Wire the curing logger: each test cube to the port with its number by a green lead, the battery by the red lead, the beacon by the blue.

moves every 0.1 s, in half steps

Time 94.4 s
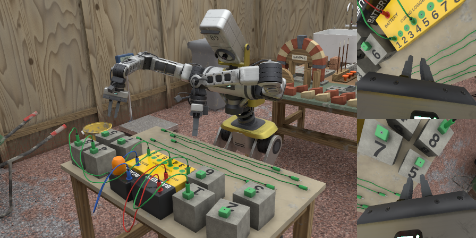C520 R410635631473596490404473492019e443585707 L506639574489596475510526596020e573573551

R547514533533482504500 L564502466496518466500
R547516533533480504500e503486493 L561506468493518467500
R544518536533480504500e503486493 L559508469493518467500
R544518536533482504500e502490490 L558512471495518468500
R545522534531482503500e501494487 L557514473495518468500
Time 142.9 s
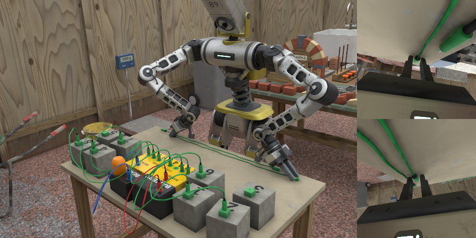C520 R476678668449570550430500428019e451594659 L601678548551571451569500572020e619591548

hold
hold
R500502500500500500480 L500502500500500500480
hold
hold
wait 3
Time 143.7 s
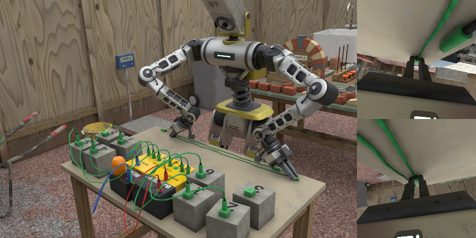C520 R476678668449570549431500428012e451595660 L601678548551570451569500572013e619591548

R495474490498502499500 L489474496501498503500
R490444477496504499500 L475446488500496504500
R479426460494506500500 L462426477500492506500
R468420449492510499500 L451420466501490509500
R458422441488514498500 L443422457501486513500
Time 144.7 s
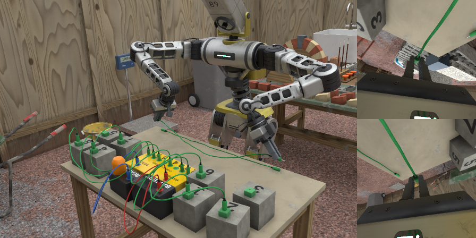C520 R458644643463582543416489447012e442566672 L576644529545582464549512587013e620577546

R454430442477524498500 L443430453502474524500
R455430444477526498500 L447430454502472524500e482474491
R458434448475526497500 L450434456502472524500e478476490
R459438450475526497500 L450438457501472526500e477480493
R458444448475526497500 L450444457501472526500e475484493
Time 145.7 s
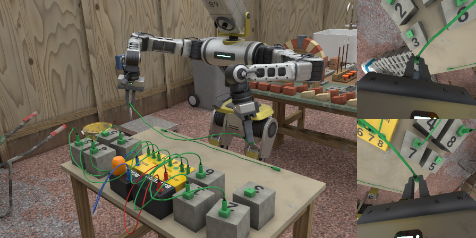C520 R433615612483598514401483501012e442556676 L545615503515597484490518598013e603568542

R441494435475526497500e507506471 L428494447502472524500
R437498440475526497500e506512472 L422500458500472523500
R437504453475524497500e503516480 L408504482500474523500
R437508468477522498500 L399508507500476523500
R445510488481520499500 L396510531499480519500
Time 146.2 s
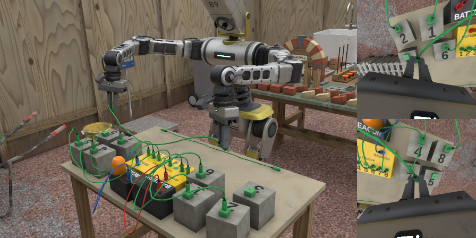C520 R416615597488599496404490528012e444560669 L522615495496599487462511592013e584569541

R452512501485516499500 L402512549501484515500
R459512512487512499500 L411512560501486513500e457502507
R465512519489510500500 L416512569500490511500
R469512525492508499500 L419510572499492508500
R472512528494508500500 L422512575502492507500
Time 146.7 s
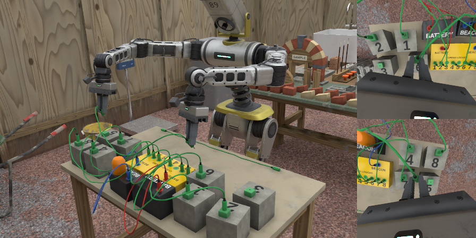C520 R405618601488598486408495540012e442563674 L497618512487598486450506586013e572571544

R474512529494506500500 L425514579502494507500
R476512529492506499500 L427514579499494508500
R477512532491506501500e493500540 L429514580498494510500
R479512533490506503500e494500545 L432514583498494512500
R481510533486506503500 L440516586495494513500
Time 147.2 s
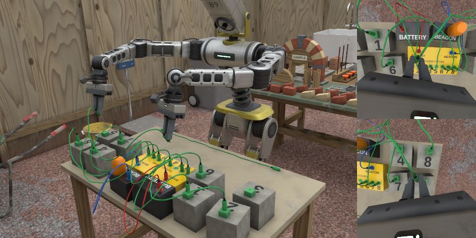C520 R398622609486597479411497545012e439565684 L477622534480597484444502583013e560574549

R485510535483506506500 L447518589492494516500e478508513
R492510538478504509500 L463520593490496522500e494510504
R503508537474502512500 L481520591486498527500
R511506534470500517500 L503524582480498529500
R517508530468500518500 L516532570480498529500
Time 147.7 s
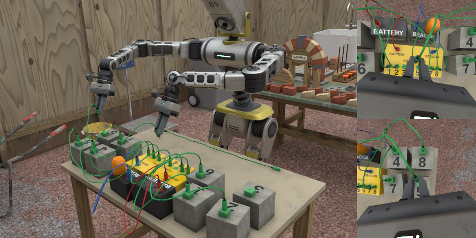C520 R397624619476588459413499548012e440569707 L469628558461587471441501581013e558578550

R516516525468500516500 L519550556480500529500
R513526518471500515500 L516568542482500525500
R508536507479500511500 L506576524487500518500e505552508
R502542501486500508500 L499576508491500514500e503544510
R499542497 L498566499
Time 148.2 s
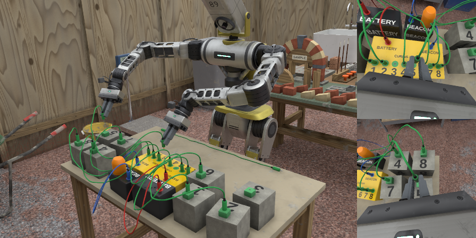C520 R400632623466572440413500549012e444574721 L472646568444572459441500581013e561590551

R500538500497500501500 L501550498499500504500
R500522500 L500526500
R500508500 L501510498
hold
hold
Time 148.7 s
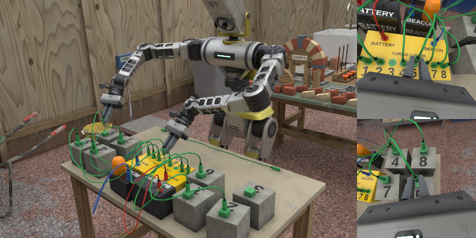C520 R400637623466571439413500549012e444575720 L472653568443571459441500581013e561595552

L500498500
R499502502 L500500500
R499514502 L499512502
R499526504 L501524503
R499526502 L501526503
R500520500 L502522501
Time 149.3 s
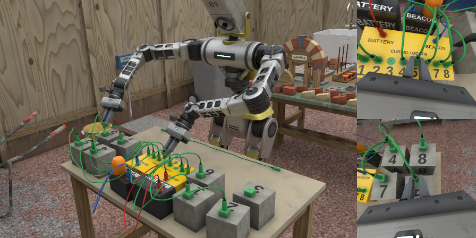C520 R400642623466571439413500549012e444577719 L472657568443571459441500581013e561597553

R500516500 L500516500
R500512500 L498510499
R499508497 L498508499
R499508497 L498508499
R498510499 L499510497
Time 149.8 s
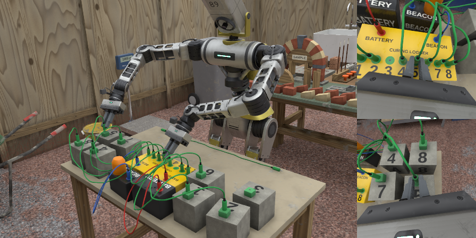C520 R400644623466571439413500549012e443578718 L472659568443571459441500581013e561599554

R499516502 L500516500
R499524502 L500524500501500498500e497504503
R499532502503500499500 L502532501
R499538502505500498500 L502536501502502494500
R499544504 L502542501
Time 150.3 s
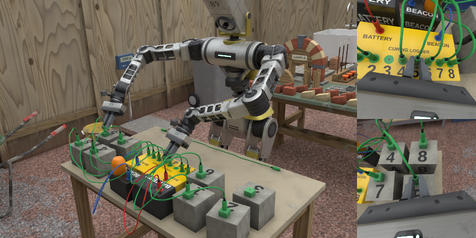C520 R400647623465570438413499549013e443579718 L472662568442570458442500581013e561600554

R499542504 L504536501505500493500
R499534504 L502534501
R499522502 L502522501505500493500
R499508502506500496500 L500508500504500495500
R499506502 L500506500
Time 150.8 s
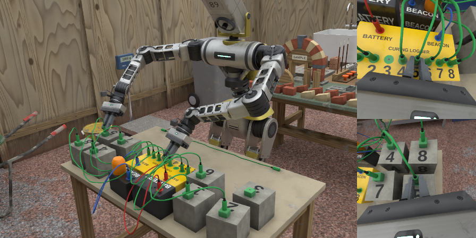C520 R400647623466571438412500548012e443579718 L472662568442570458441500581013e561600554

hold
hold
R500500500500500500500 L500500500500500500500
hold
hold
hold
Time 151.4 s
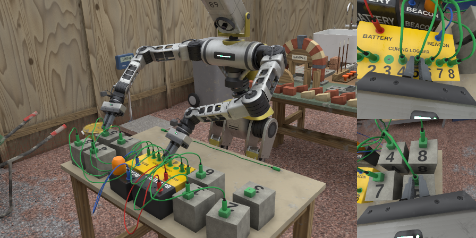C520 R400647623466571438412500548012e443579718 L472662568442570458441500581013e561600554

R500502500500500500510 L500500500500500500510
R500502500500500500507 L500500500500500500507
hold
hold
R503492508503500499496 L507492505501500498496
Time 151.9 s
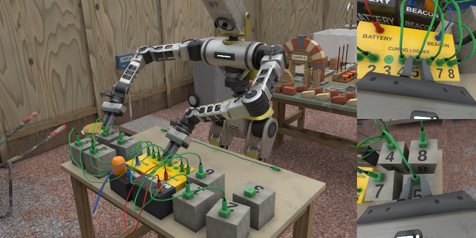C520 R400647623466571438412500548019e443579718 L472662568442570458441500581020e561600554

R514470526504498500500 L525472518500502494500
R524452545510494502504 L543452529500506489504
R531442553518490504500 L554442533498512482500
R538448551524484505500 L558444528497516475500e511450476
R543468544526482504500 L563460520498518471500e515450478
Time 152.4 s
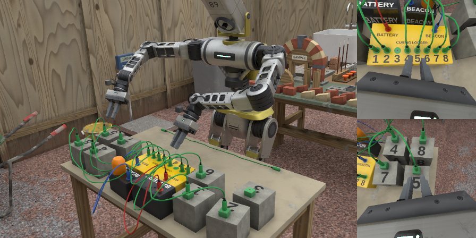C520 R407635634468577445409492541019e448574730 L483650575449577462449508586020e564592549

R547490539529482502500 L569476511499520470500e522458481
R550502536531482503500 L571486503497520469500e529464481
R552508532530480505500 L575490500497520469500e530466483
R552510532530482505500 L577492499497520469500
R554514533530482505500 L578496497497518469500
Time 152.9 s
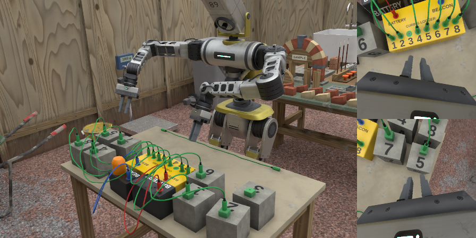C520 R420635644473589464404479520019e451573733 L503645577466589468470522593020e572582544

R554516531531482503500 L576498497499518470500
R553518531531482503500 L574498496499520470500
R549518529530482505500 L572500495497520469500
R549520529528482504500 L572504495497518469500
R548520527529482502500 L569506494499518470500e521482495
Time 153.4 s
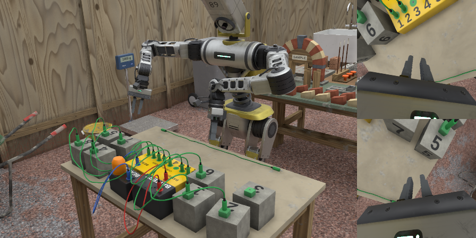C520 R433639652473595483404472499019e450573732 L522645576485594470493529595020e581577542

R546522526531482503500 L567508493499518470500
R541522526530482505500 L563508492497518469500
R540524524530482505500 L560512493497520469500
R538524523531482503500e478500457 L559514492497520469500
R536524522531482503500e479504454 L557516491497518469500
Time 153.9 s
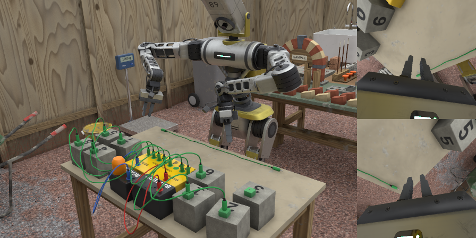C520 R446646660470595508408473472019e445575723 L541648574509594469522529593020e585575541

R535524522528482504500e482510452 L555518491499518470500
R535526522528482504500 L553520490499518470500
R533526521530482505500 L550522491497518469500
R533528521531482503500 L550524493497520469500
R533530521531482503500 L550526493498520471500
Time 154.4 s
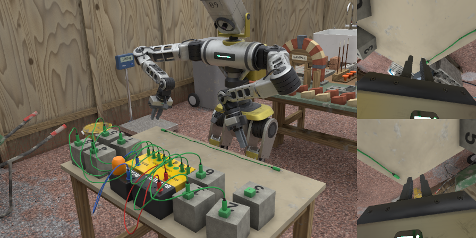C520 R456653666462588528416480449019e440579708 L556654571530588463546521586020e583577542

R536530524528482504500 L552526498498518471500e481514506
R538530529528482504500 L554526503497518469500
R539530534528484504500 L555528508496518471500
R542530537528484504500 L554528516497518473500
R542530537525486503500 L552526522498516476500
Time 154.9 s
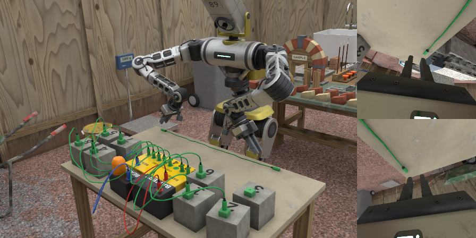C520 R466661674453576544427493432019e441589691 L571661573546576454564507576020e577584543

R539528538520488503500 L547524528500514478500
R531520531515492501500 L537520527499510485500
R515510516506496500500 L518510513
hold
R500500500
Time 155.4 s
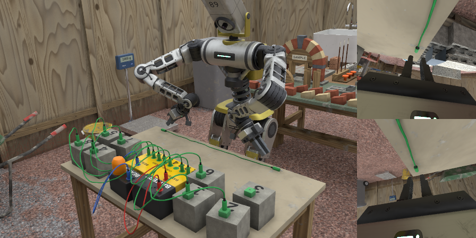C520 R472666681448570549431500427019e443597686 L579665578550571450570500571020e573591546

hold
hold
R480510520 L520514480
R459522540 L543526461500498500500
R457532541500502500500 L543534459
R467538530 L534538468e553512495
